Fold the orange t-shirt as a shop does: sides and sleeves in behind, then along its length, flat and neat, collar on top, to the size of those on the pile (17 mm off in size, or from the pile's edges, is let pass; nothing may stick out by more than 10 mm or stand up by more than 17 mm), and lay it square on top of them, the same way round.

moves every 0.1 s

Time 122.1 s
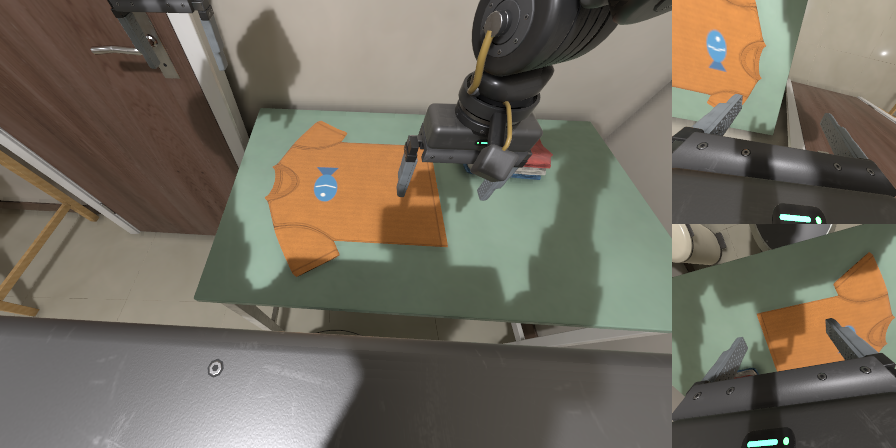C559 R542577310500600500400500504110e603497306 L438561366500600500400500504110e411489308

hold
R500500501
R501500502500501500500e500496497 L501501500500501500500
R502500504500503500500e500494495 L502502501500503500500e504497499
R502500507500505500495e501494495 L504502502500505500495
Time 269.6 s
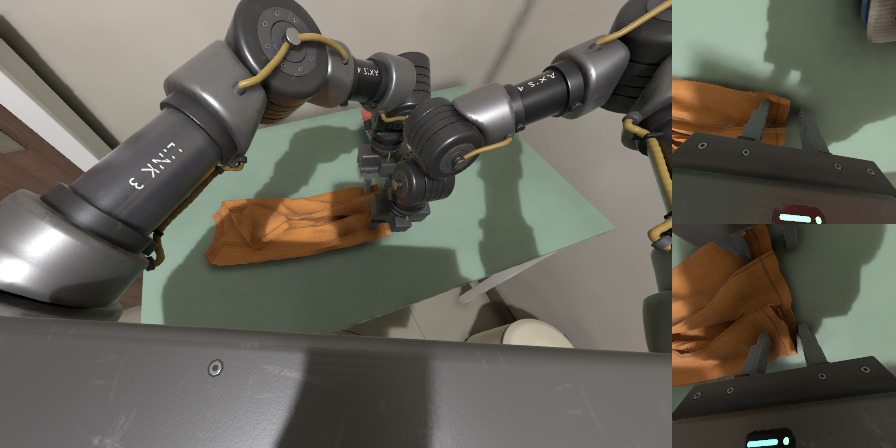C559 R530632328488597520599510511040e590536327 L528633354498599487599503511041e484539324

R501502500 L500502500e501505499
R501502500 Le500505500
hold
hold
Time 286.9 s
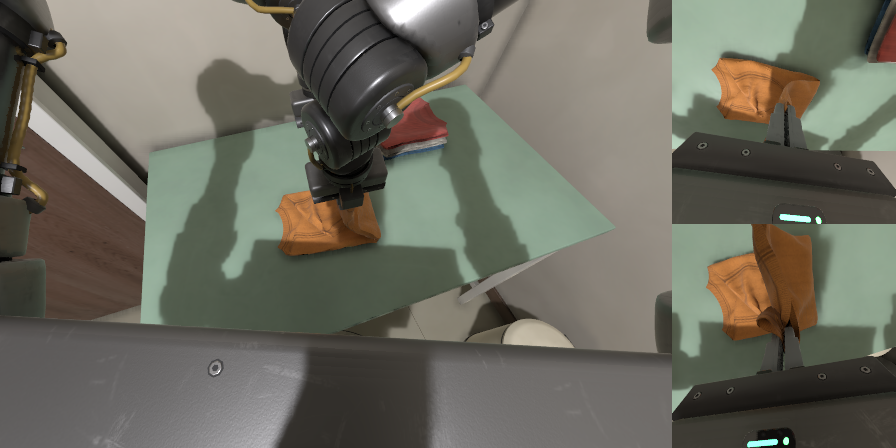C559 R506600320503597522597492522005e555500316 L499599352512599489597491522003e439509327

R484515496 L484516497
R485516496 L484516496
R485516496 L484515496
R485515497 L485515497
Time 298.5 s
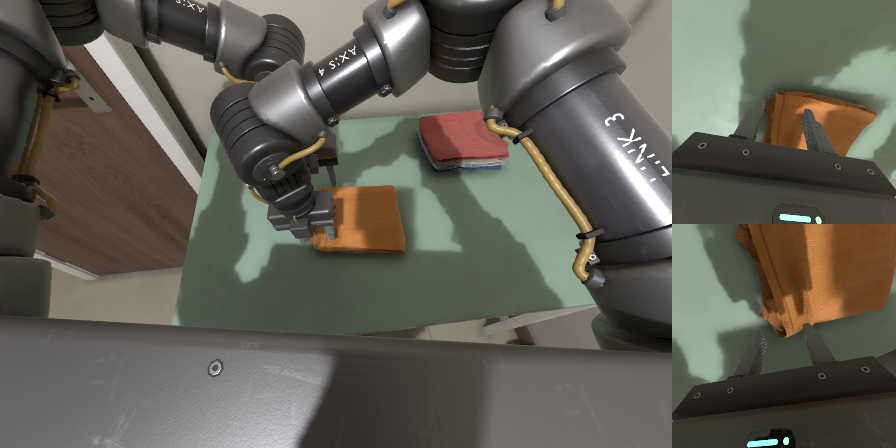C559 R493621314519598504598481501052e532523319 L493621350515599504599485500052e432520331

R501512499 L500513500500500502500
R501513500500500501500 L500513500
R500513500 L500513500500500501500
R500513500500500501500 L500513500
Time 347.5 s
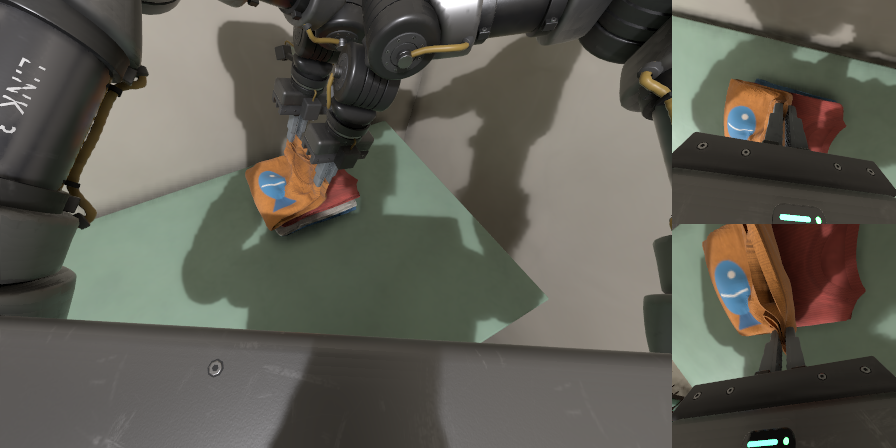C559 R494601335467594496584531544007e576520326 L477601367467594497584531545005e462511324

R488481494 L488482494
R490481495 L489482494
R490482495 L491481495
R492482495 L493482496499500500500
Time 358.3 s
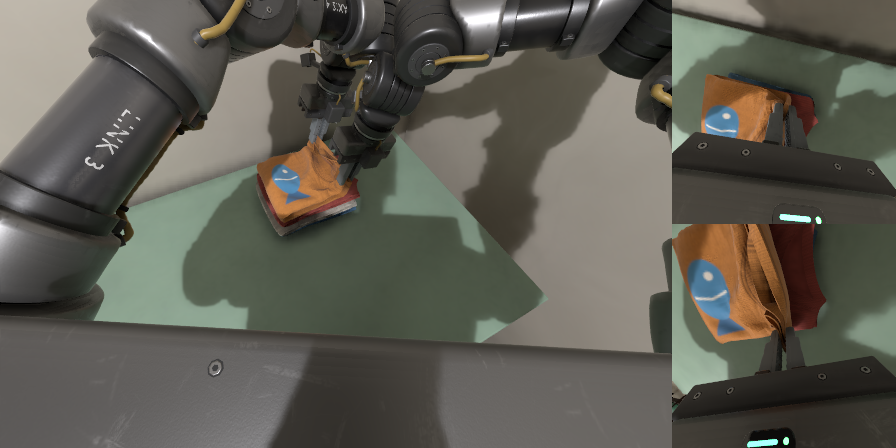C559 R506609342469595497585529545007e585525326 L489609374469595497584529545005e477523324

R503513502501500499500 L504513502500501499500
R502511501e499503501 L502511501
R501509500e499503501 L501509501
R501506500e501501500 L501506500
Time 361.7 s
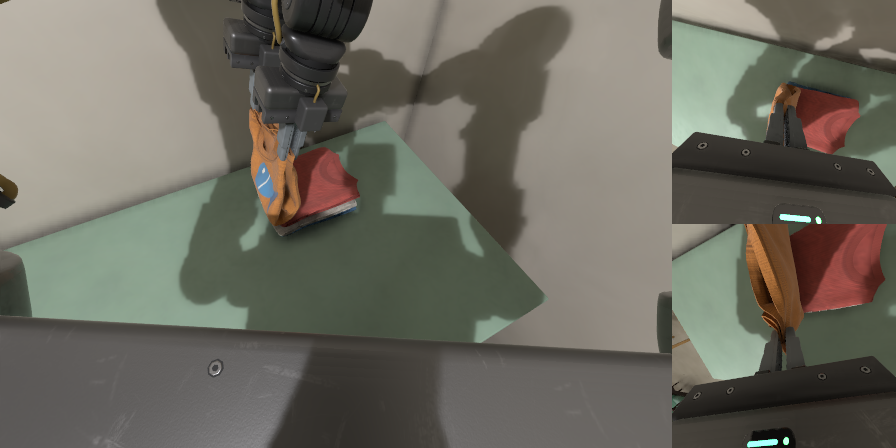C559 R481576328467594497584531545007e565504319 L464576360468594496584531545004e450490314

R480487490 L480487489e480485489
R480489490 L480489490
R481493490 L481493491
R482496490 L482495491
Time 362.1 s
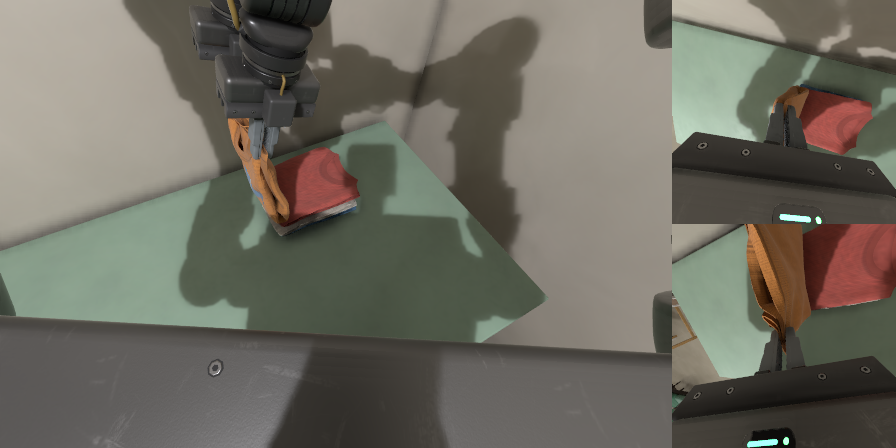C559 R472572323467594497584531545007e557501316 L455572356468594496584531545004e442485310

R484497491 L483497491
R485497492 L484498491
R486498493 L486498492
R488499494 L488499494
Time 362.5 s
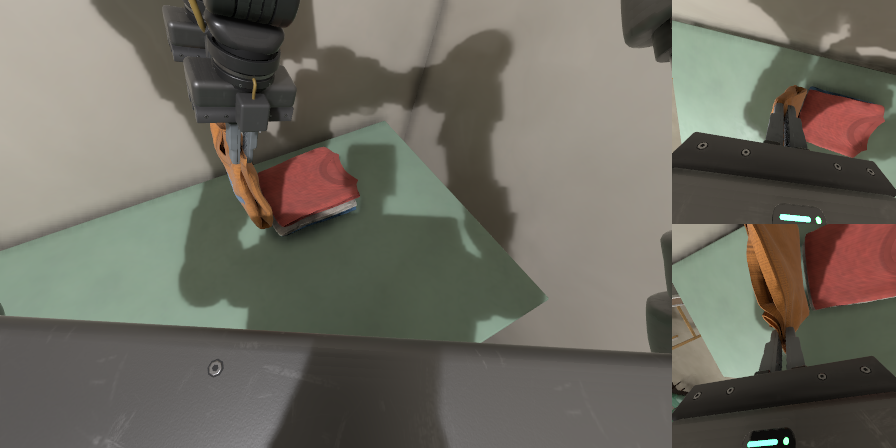C559 R466571320467594497584531545007e551500315 L449571352467594496584531545004e434483308

R490500494 L491499495
R492500495 L492500496
R495500497 L495500497
R497499499 L497500498
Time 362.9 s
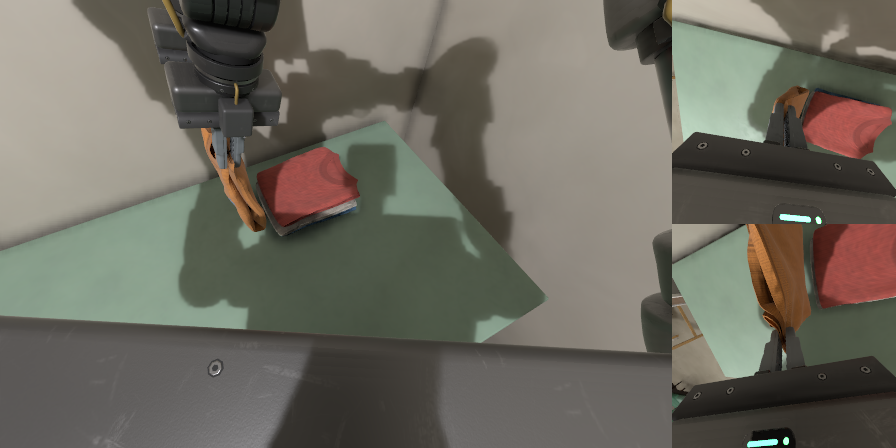C559 R462571318467594497584531545007e548500314 L445571350467594496584531545004e431482307

L499499499
hold
R500500499
hold
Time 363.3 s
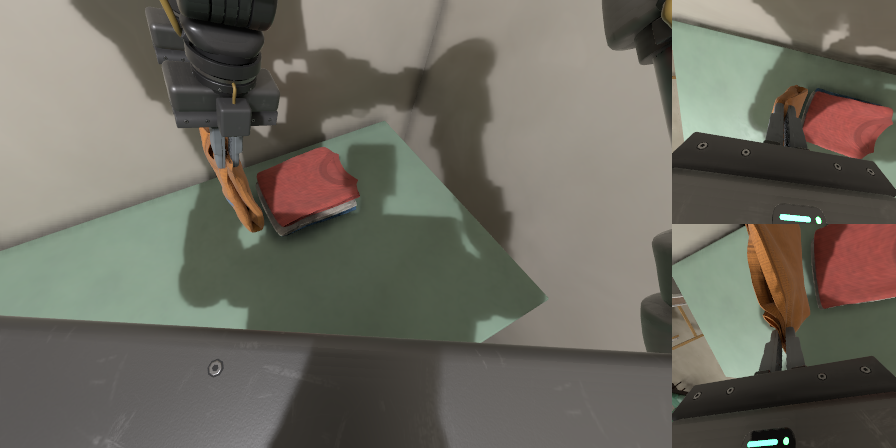C559 R462570318467594497584531545007e547500314 L445570350467594496584531545004e430482307

hold
hold
hold
hold
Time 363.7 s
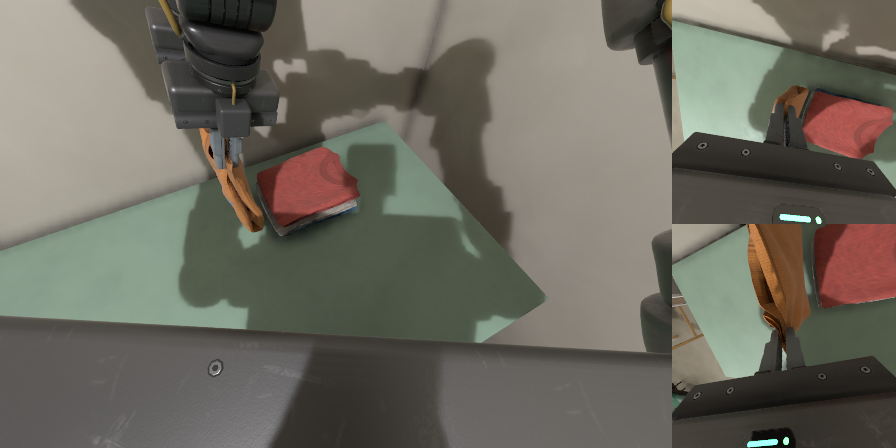C559 R462571318467594497584531545007e547500314 L445570350467594496584531545004e430482307

hold
hold
hold
hold
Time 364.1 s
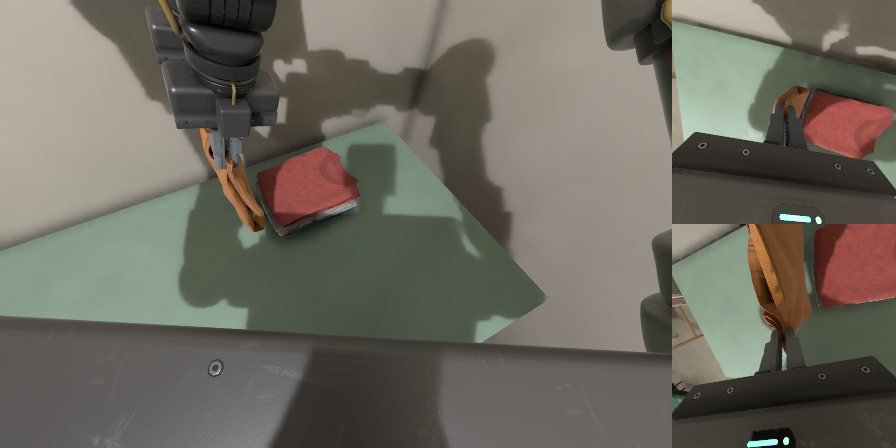C559 R462571318467594497584531545007e547500314 L445571350467594496584531545004e430482307

hold
R501501500 L500502500
R501503501 L501504500
R502507501 L502507501
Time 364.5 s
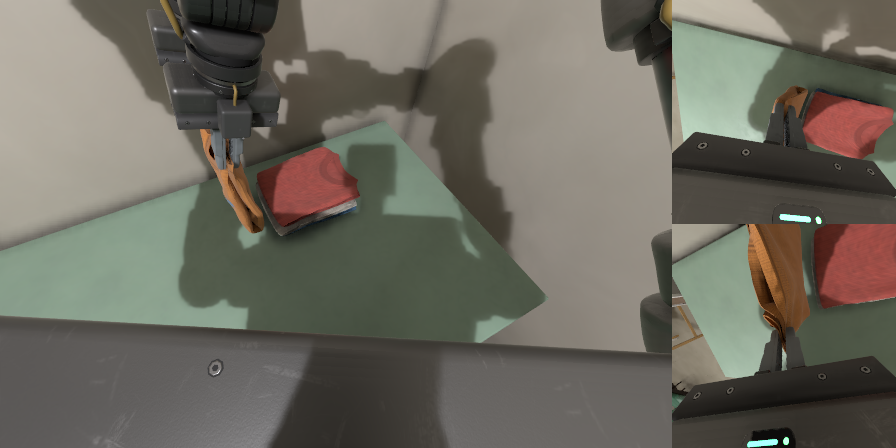C559 R462571318467594497584531545007e548501314 L445571350467594496584531545004e430482307

R504510502 L504509502
R506510503 L506510503
R508509504 L508509504
R511507505 L511507505
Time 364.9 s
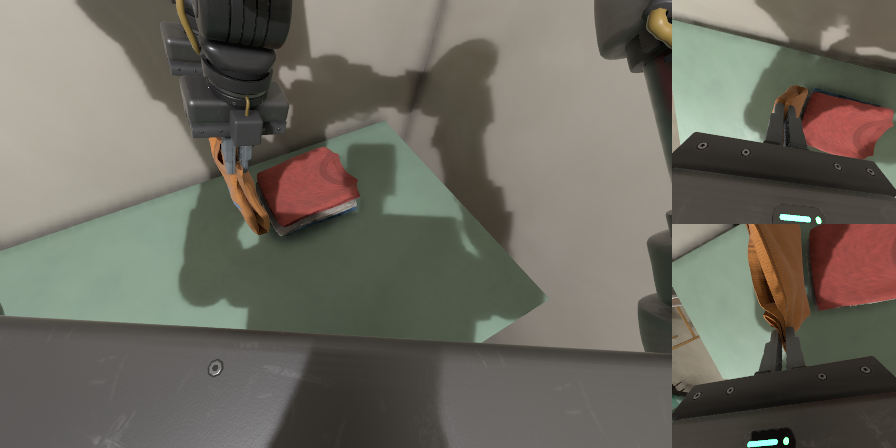C559 R464575319467594497584531545007e550503316 L447575351467594496584531545004e432485310

R513505506 L514505506
R517503508 L517503509
R520502510 L520502510
R522501511 L522502511
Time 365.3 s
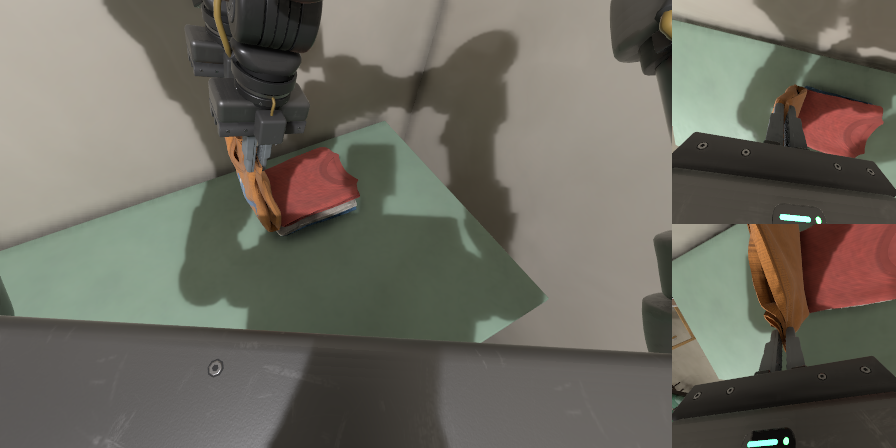C559 R471577323467594497584531545007e556504318 L454577355467594496584531545004e439488313

R522502511 L522502511
R521503510 L520503510501500500500
R520504510 L519504510
R518505509 L518505509
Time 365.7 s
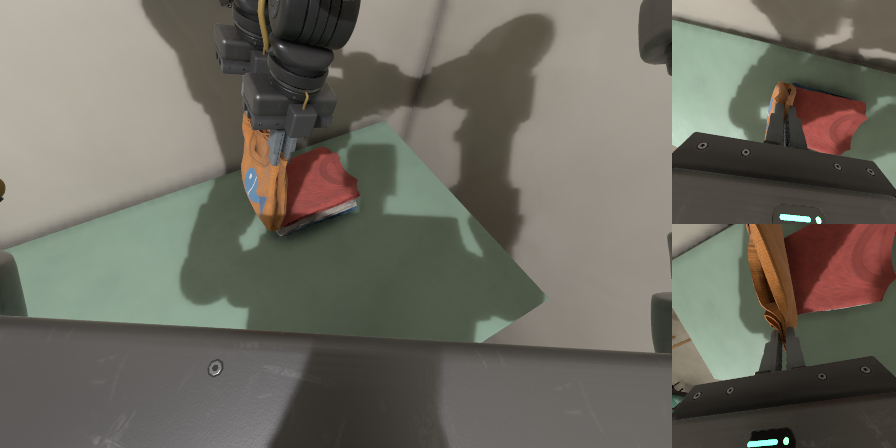C559 R480578327467594497584531545007e564506320 L462578359467594496584531545004e448491315

R517505509 L517505509
R515505508e513500500 L516505508
R513505507 L514505507
R511504505 L511505505
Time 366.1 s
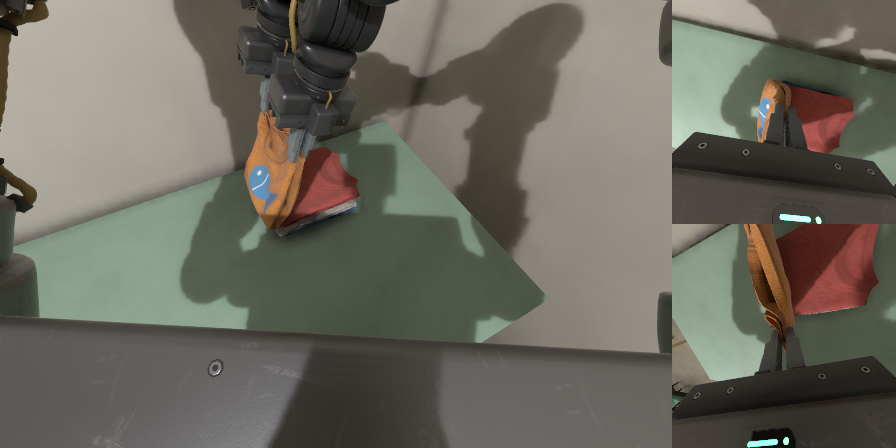C559 R486580331467594497584531545007e570506320 L469580363467594496584531545004e455495317

R509504504 L508504504
R506503503 L506502503
R504502502 L504501502
hold
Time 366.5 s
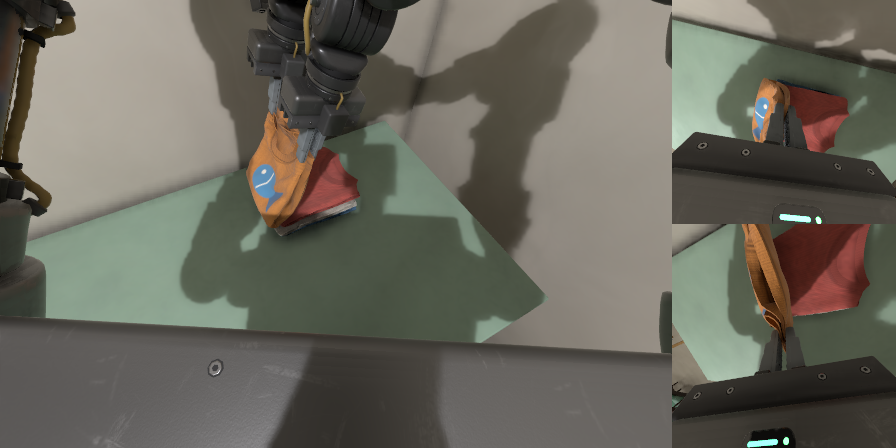C559 R489582332467594497584531545007e572507320 L472582364467594496584531545004e459497317

hold
R500499500
L500500500
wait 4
R501501500 L500501500
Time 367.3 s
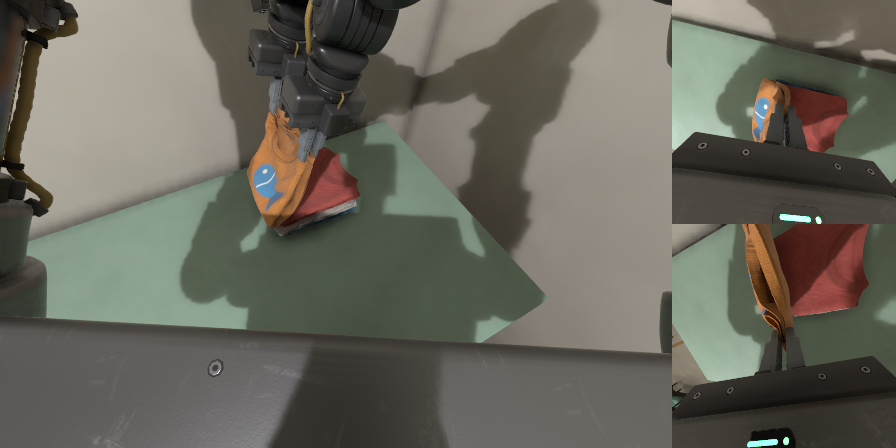C559 R489582332467594497584531545007e573507320 L472582364467594496584531545004e459497317

R502503501 L502502501
R503505501 L503505502
R505506502 L505507502
R506508503 L506509503
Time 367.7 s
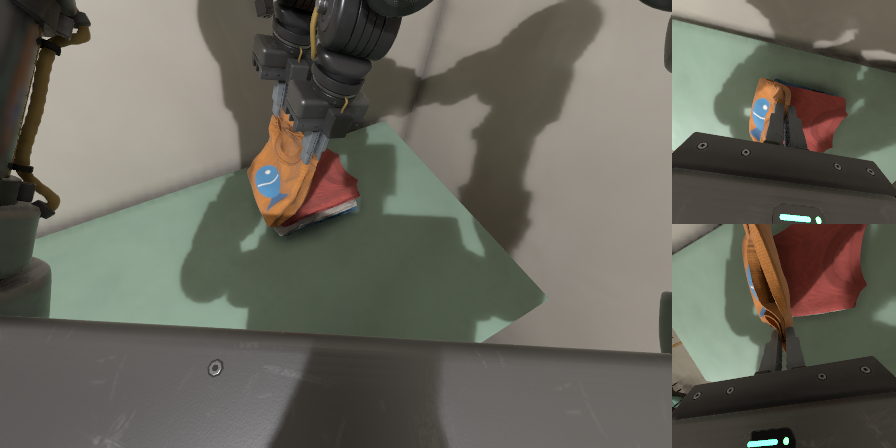C559 R491584333467594497584531545007e574509321 L473584365467594496584531545004e460499318

R508511504 L508510504
R509513505 L509512505
R510514505 L510514505
R511515505 L511515506
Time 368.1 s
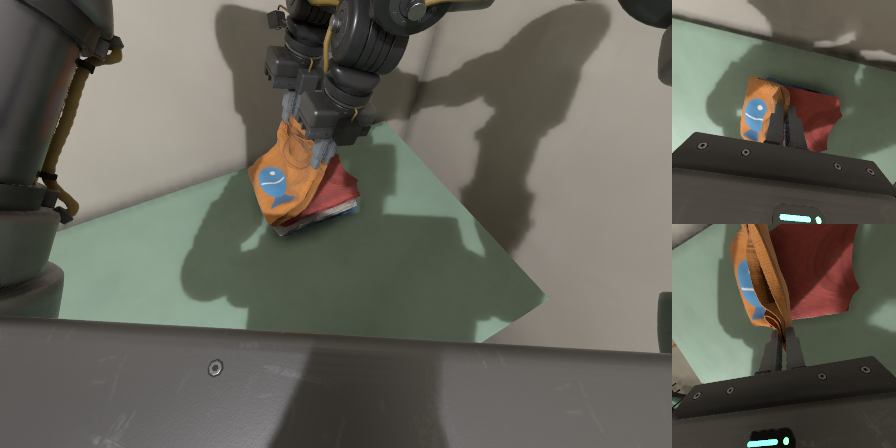C559 R494589335467594497584531545007e577512322 L477590367467594496584531545004e464503320

R512516506 L512516506
R513516507500500499500 L513516506
R513517507 L513517506
R512518506 L512518506501500499500
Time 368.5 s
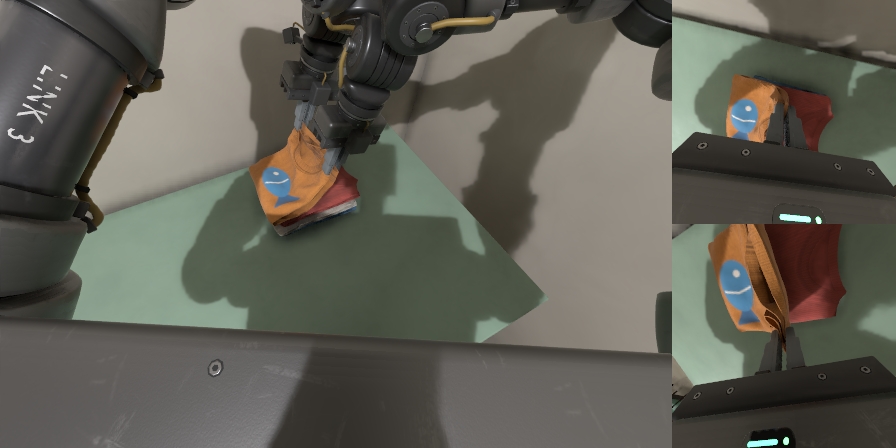C559 R500597338468595497584530545007e580517324 L482597370467594496584531545004e470510322

R511518505 L511518506
R511518505 L511519506
R510518505501500499500 L510518505
R508519504 L508518504
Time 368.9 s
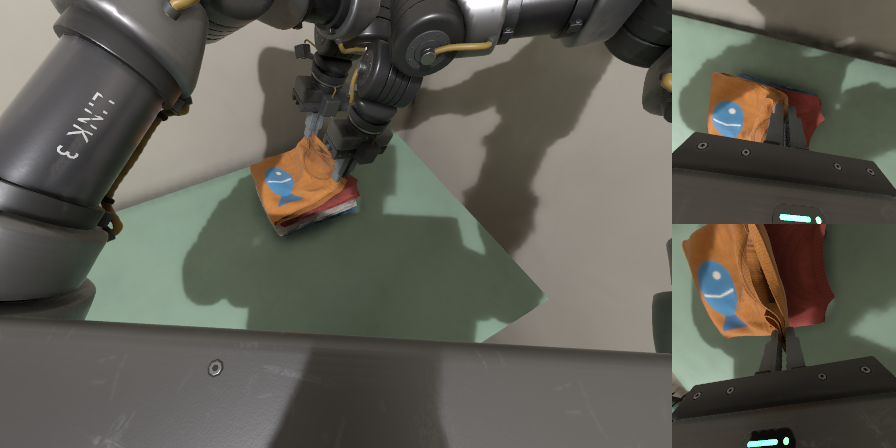C559 R504604340469595497584529545007e583522325 L487604372468595497584530545004e474518323

R506517503 L506517503500500499500
R505516502 L505516503
R504513502 L504514502
R503512502 L503512501
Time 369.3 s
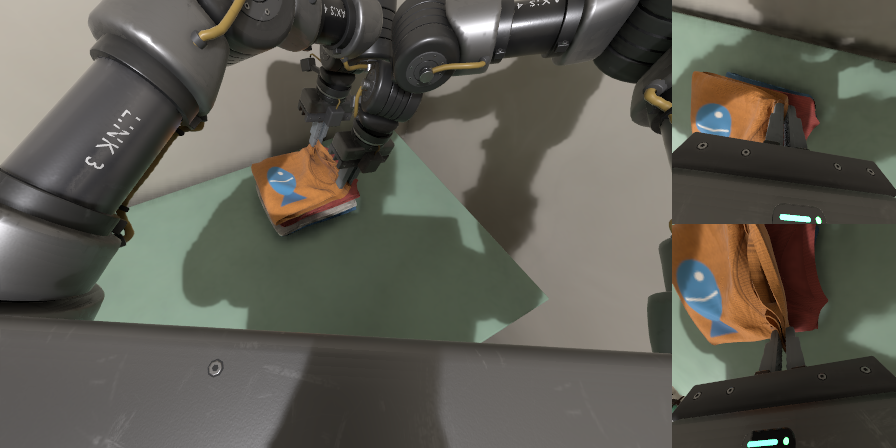C559 R506611341469595497584529545007e585526326 L489611373469595497584529545004e477524324

R503509501 L502509501
R502506501e500500500 L501506501
R501504500 L501504500
hold
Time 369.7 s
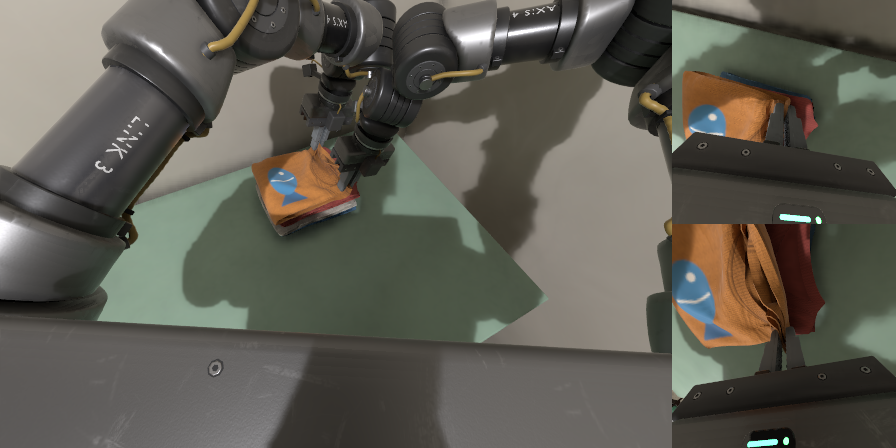C559 R507613342469595497584529545007e585527327 L489613374469595497584529545004e478526325

L500501500
R500501500
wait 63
R500501500500500500510 L500500500500500500514
hold
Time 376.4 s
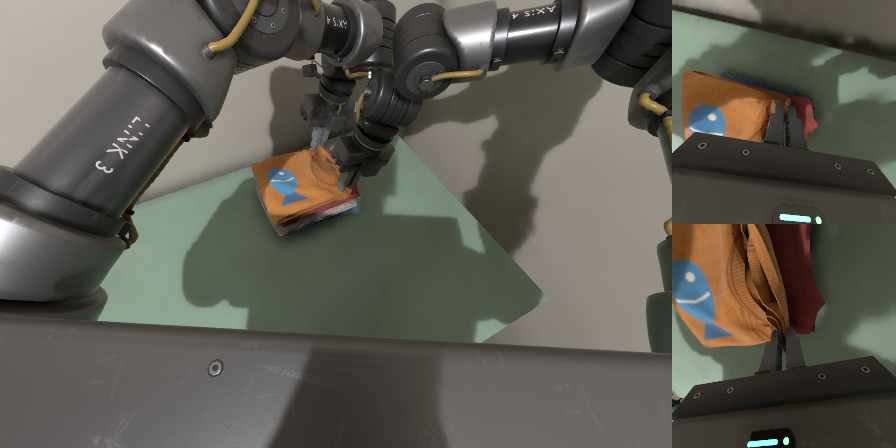C559 R507613342468595497584529545007e585527327 L489613374469595497584529545004e478527325

hold
hold
L500500500
hold
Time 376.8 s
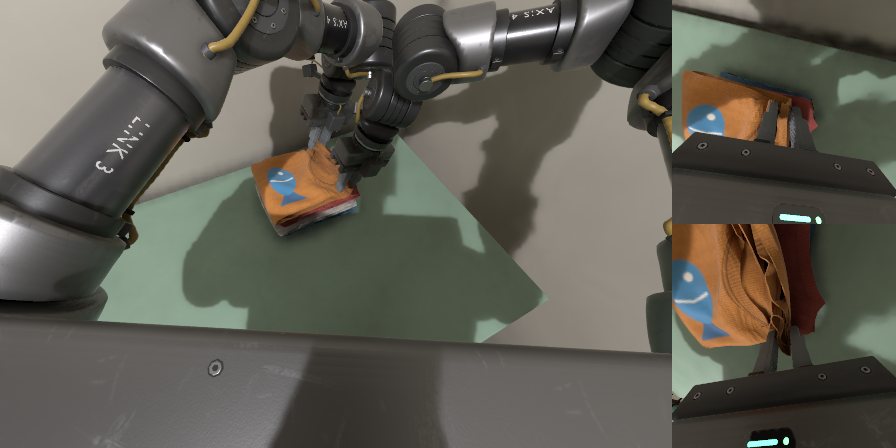C559 R507614341469595497584529545017e585528327 L489613374469595497584529545018e478527325

R501499501500500499500 L501500500
R502500501 L503500501501500499500
R503500502501500499500 L504500502
R505500502501500498500 L505500503501500498500
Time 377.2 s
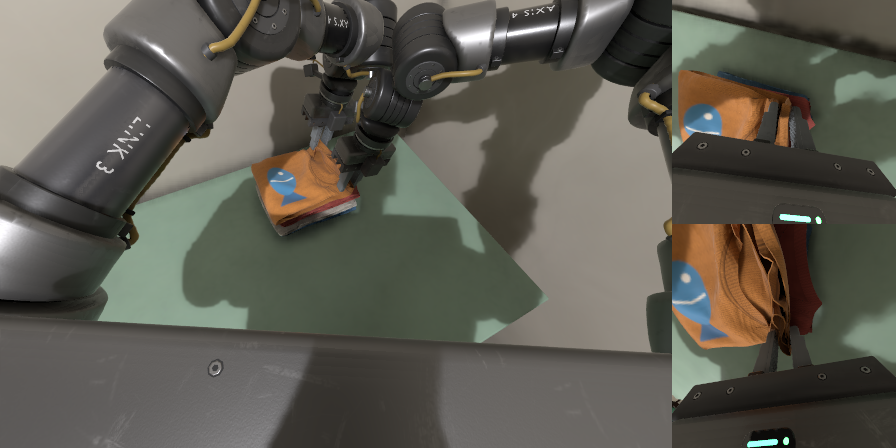C559 R508614342470595498585528545017e585527326 L491614374470595498585528545018e478527324

R506500503501500498500 L506501503501500498500
R507501503501500498500 L506501504501500497500
R508501504501500497500 L507501504501500497500
R508501504502500497500 L507501504502500497500
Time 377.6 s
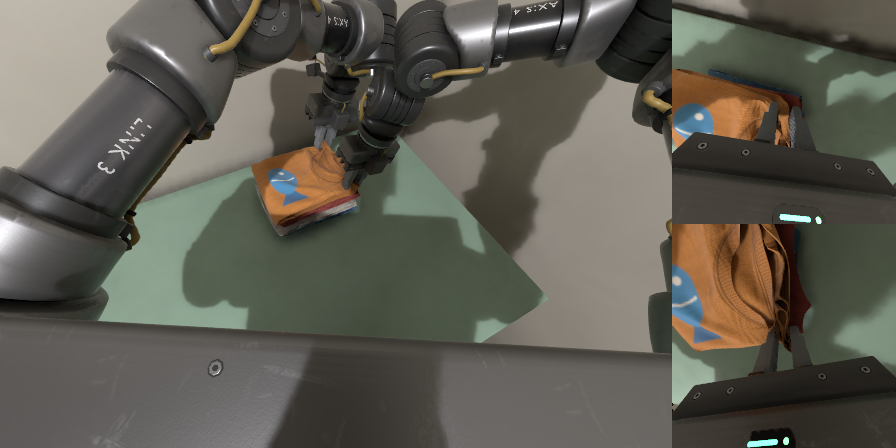C559 R511614344473596499586524546018e585526326 L493614376474596499586524546018e478527325

R507501503502500497500 L507501503502500498500
R507502503501500497500 L507501503502500497500
R506502503501500497500 L507502503e497506502
R506502503 L506502503501500498500e498507502
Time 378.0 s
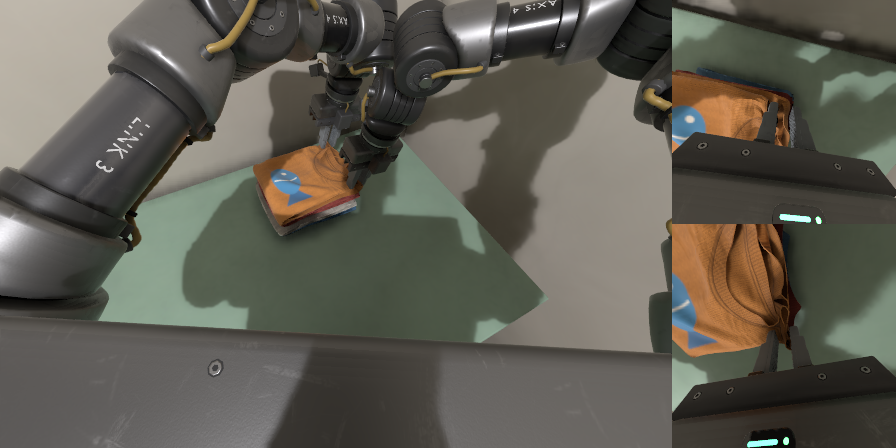C559 R513615345477597501586520546018e584525326 L496614377477597502586520546018e477528325

R505501503501500498500 L505502502501500498500e499506502
R504501502501500498500 L503500502
R502500501 L502500501500500499500
hold
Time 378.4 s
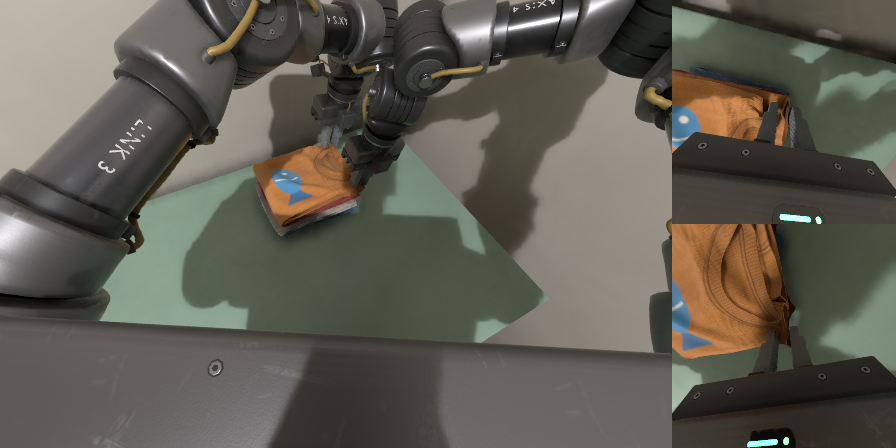C559 R515615346479598502587518546017e584525326 L498615378479598502587518546018e477530326

hold
hold
L500500500
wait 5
R500498500 L500498500
R500496500501500499500 L500495500501500499500
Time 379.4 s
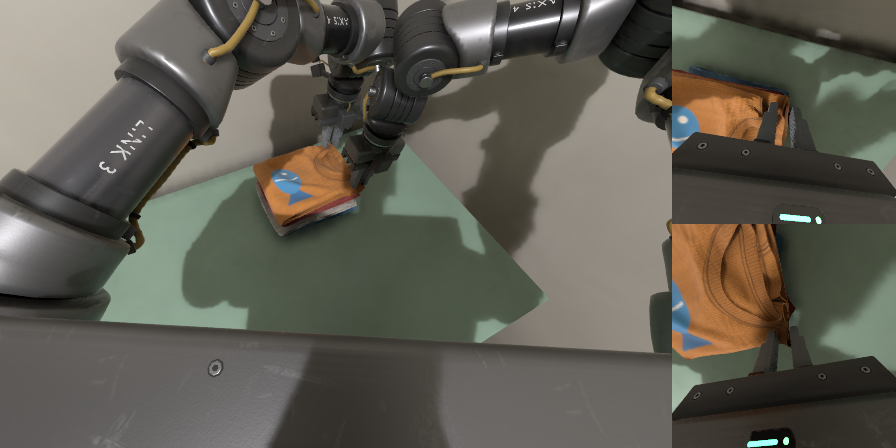C559 R515615346479598502587518546017e584524326 L498615378479598502587518546018e477530326

R500492500 L500491500
R500488499501500499503 L499488500501500499500
R500484499501500498500 L500484500501500498500
R500482499 L500481499501500498503
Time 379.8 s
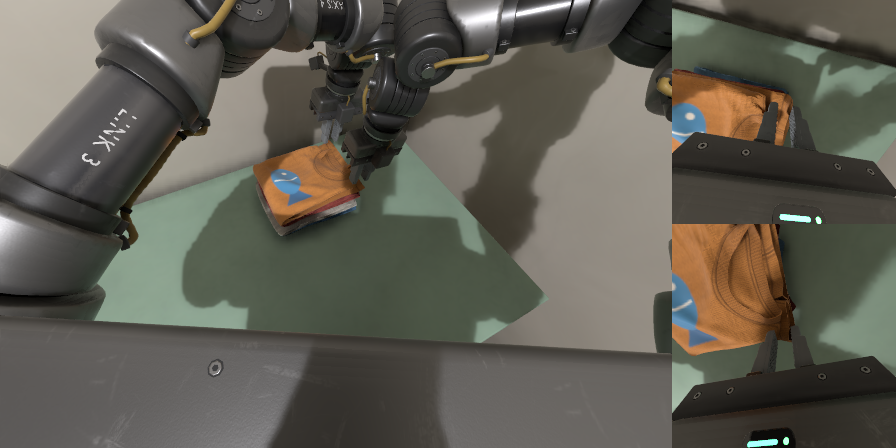C559 R515611346480598504587516546020e583521325 L498611378480598503587516547018e475526326

R498479499501500498500 L499478499501500498500
R497477498501500498503 L497477498501500498505
R495475497501500498500 L495476497501500498500
R492475496501500498500 L491475495500500498500
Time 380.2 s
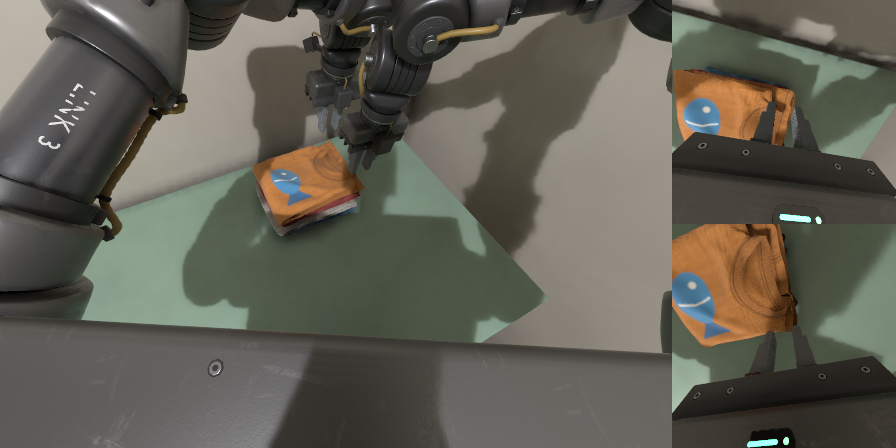C559 R514601345483598505588512547023e581514323 L496601377484598505588512547023e470518325

R490476495 L490476495500500498500
R489477495500500498503 L489477495501500499504
R488479494 L488479494501500499500
R487480493500500499500 L488480493
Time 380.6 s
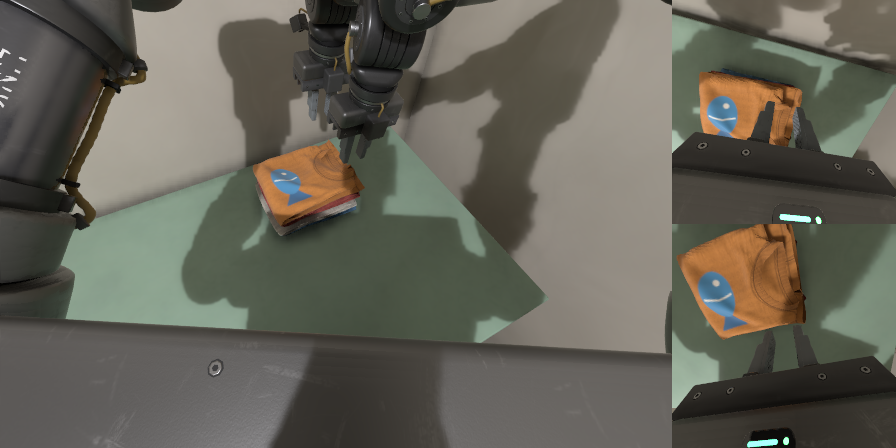C559 R510592343486599506588510547026e576507320 L493592376485599506588510547027e462509324

R487483493e488485493 L487482493
R487485493501500499503e488486494 L488485493
R489487494e490490495 L489488494
R490490495 L491490495500500499503
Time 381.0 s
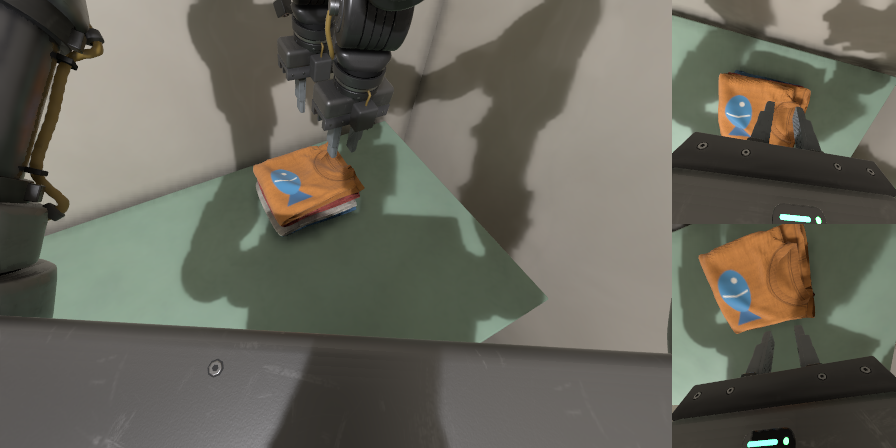C559 R505585340487599507588509547029e572502318 L488585373486599507588509547027e455504323

R494494497 L493493497
R496496498 L495496498
hold
hold
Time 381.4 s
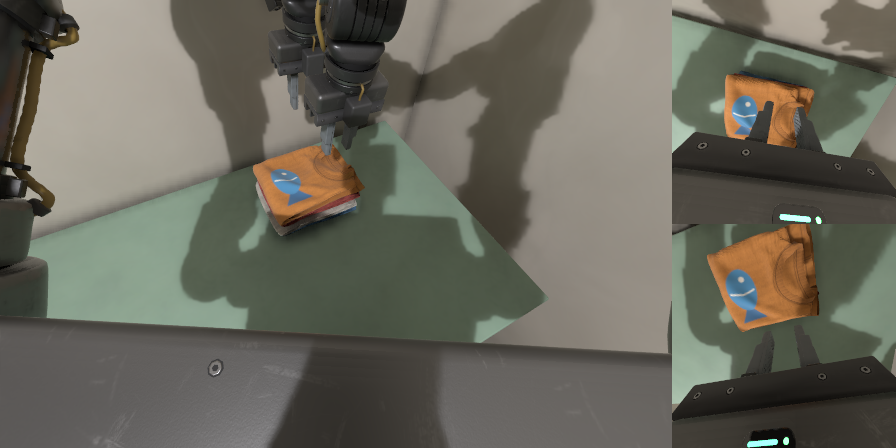C559 R502582339487599507588509547029e570501317 L485583371487599507588508547030e452502322

hold
hold
hold
R500501500 L500501500
R501503501500500500496 L501503500500500500496
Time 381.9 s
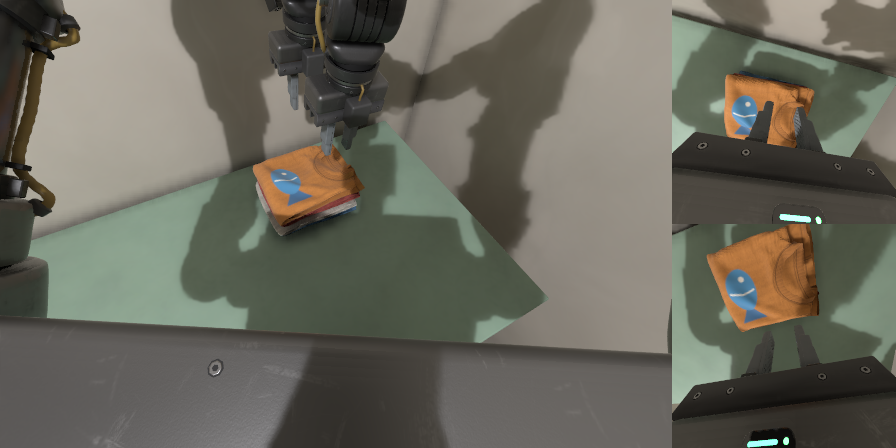C559 R502583339487599507588509547029e570501317 L485583372487599507588508547030e452502322

R503506502 L501506500
R504508502500500500495 L502509500500500500491
R505511503 L502512500
R506513504500500499495 L502514501500500500495
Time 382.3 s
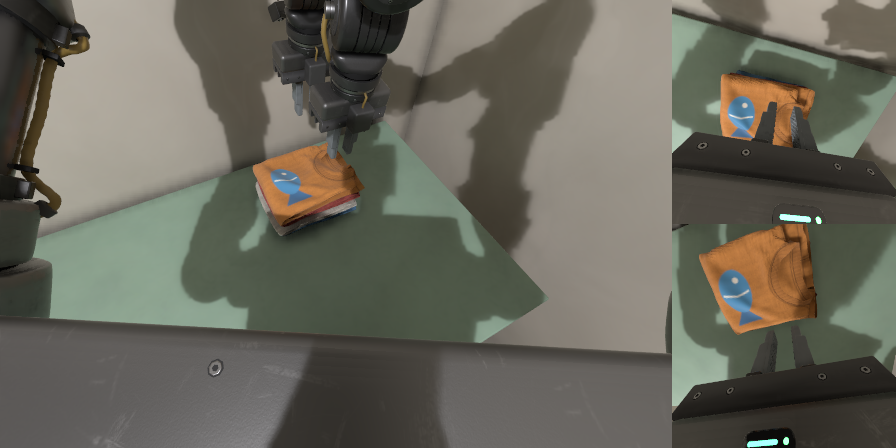C559 R504587340487599507588508547016e571503318 L486587372487599507588509547016e452504323

R506516504 L502516501
R506518504501500500494 L503519501500500499494
R506520504501500500500 L503521501
R506520504500500500496 L503521501501500499496
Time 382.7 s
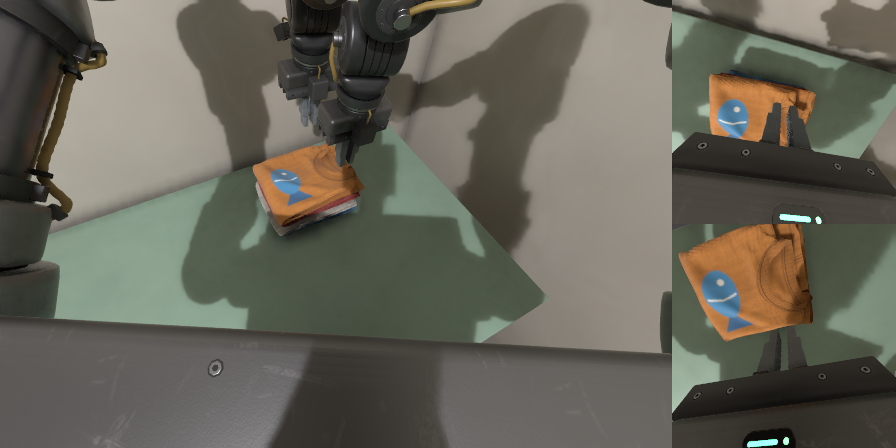C559 R506593342487599507588508547010e572508321 L487594372488599506588508547010e452509326

R506521503 L503522501
R505521503500500499495 L502522500500500500495
R504522502 L501522500500500500500
R503521501 L501521500
